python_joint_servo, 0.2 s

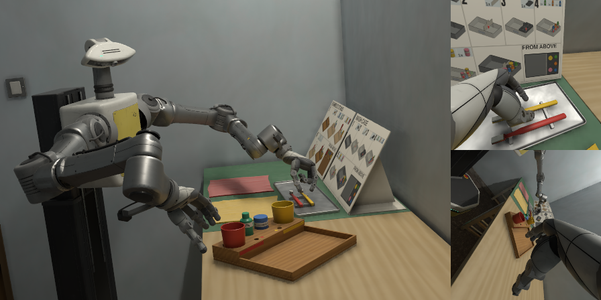R joints 16 85 0 73 132 -90 -109, 530 -619 966, 45 18 -87, -9 98 15, 104, tips 9 -10 133, 25 112 135, 6 113 135, -11 113 131. L joints 50 63 -68 113 36 -47 109, 677 194 837, 8 -57 -82, -94 -31 12, 13, tips 15 -30 134, 16 -71 135, 7 -47 81, -11 -43 71. Torso joints 648. Base. Camera 900 -1833 1416, -23 95 -20, 97 22 -10
right.servo_j([0.288, 1.479, -0.006, 1.267, 2.312, -1.573, -1.903])
right.gripper.move(0.104)
right.move_thumb(0.009, -0.010, 0.133)
right.move_index(0.025, 0.112, 0.135)
right.move_middle(0.006, 0.113, 0.135)
right.move_ring(-0.011, 0.113, 0.131)
left.servo_j([0.876, 1.105, -1.180, 1.973, 0.627, -0.814, 1.909])
left.gripper.move(0.013)
left.move_thumb(0.015, -0.030, 0.134)
left.move_index(0.016, -0.071, 0.135)
left.move_middle(0.007, -0.047, 0.081)
left.move_ring(-0.011, -0.043, 0.071)
torso.move(0.648)
base.move(0.000, 0.000, 0.000)

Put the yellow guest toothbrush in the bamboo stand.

right.servo_j([0.289, 1.479, -0.007, 1.267, 2.312, -1.574, -1.903])
right.move_middle(0.007, 0.113, 0.135)
left.servo_j([0.871, 1.101, -1.179, 1.968, 0.621, -0.811, 1.910])
left.gripper.move(0.014)
left.move_index(0.016, -0.072, 0.135)
left.move_middle(0.007, -0.047, 0.080)
base.move(0.000, 0.000, -0.001)
